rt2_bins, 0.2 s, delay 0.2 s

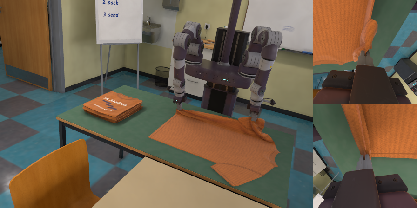R 183 -185 61, -36 0 -93, 93 0 -36, 4. L 183 300 136, -32 9 -94, -95 -5 32, 4. Base. Camera 1775 386 820, -83 -39 -41, -46 88 10

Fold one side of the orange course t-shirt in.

0 128 128 129 128 129 128 252 129 128 128 128 129 127 252 128 128 128
